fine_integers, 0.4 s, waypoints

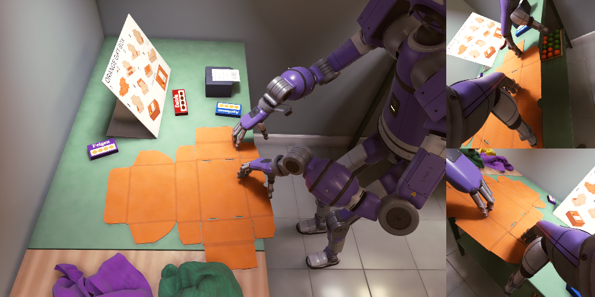R 464 -87 827, -8 11 -99, 98 16 -6, 96, tips 15 -12 123, 21 106 124, 3 100 126, -13 107 122. L 479 107 826, 18 20 -96, -56 83 7, 96, tips 15 12 123, 23 -105 124, 4 -106 125, -13 -107 122. Base. Camera 729 719 1773, -12 -63 -77, -99 12 6
46444,-8747,82709,-19509,-22876,-489,9600,1503,-1218,12301,2110,10569,12422,322,10049,12613,-1252,10673,12161,47937,10684,82585,-8403,27836,2018,9600,1501,1222,12300,2339,-10465,12441,363,-10621,12508,-1254,-10689,12155,0,0,0

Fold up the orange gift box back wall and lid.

55130,-7520,83890,-18621,-23541,-347,9600,1492,-1200,12307,2112,10562,12425,392,10549,12554,-1256,10666,12164,52218,10522,83790,-12378,26526,2554,9600,1503,1198,12309,2178,-10565,12439,396,-10619,12530,-1255,-10691,12154,16,-3,2
